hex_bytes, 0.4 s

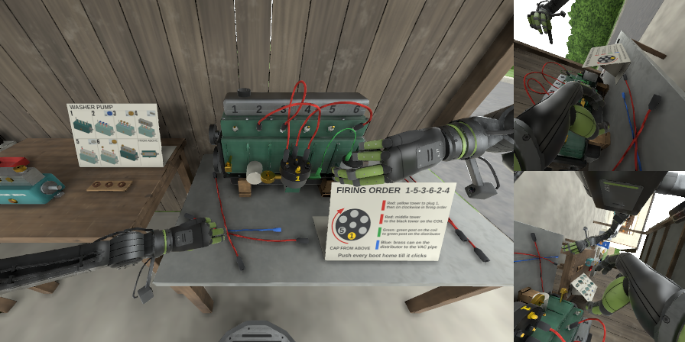R 194 230 281, -58 51 64, -74 -1 -67, 68, tips 15 5 124, 24 88 125, 6 88 125, -10 40 66, -22 39 60. L -132 509 269, 31 78 54, -92 38 -2, 32, tips 15 -23 124, 24 -70 126, 6 -70 125, -10 -41 66, -22 -39 59. Base. Head 0 41. Camera 677, 0 66 75, 100 0 0

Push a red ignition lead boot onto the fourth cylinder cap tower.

8008008008008008004A98008008008008008008008008008008008008008008009527CEA05668AB9634AB5800800800800800800800800800800800800800800800800800800800800
